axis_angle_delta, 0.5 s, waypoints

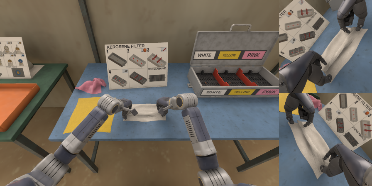R 547 -127 20, 0 1 -100, 88 48 0, 10, tips 15 29 124, 15 65 126, 6 44 74, -10 40 66, -22 39 60. L 538 69 19, 0 0 -100, -93 37 0, 22, tips 15 -21 124, 15 -72 125, 7 -44 74, -10 -40 66, -22 -40 59. Base. Head 0 45. Camera 115 0 616, 70 0 -71, 0 -100 0

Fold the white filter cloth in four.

right position: 0.2 -0.1 -0.1; gripper: 0.0; thumb: 0.0 0.8 0.0; index: 0.1 -1.1 0.0; middle: 0.0 0.0 0.0; ring: 0.0 0.0 -0.1; little: 0.0 0.0 0.0
left position: 0.6 0.1 0.0; gripper: 1.1; thumb: 0.0 -0.7 0.0; index: 0.0 0.9 0.0; middle: 0.0 0.0 0.0; ring: 0.0 0.0 0.0; little: 0.0 0.0 0.0
base: 0.0 0.0 0.0
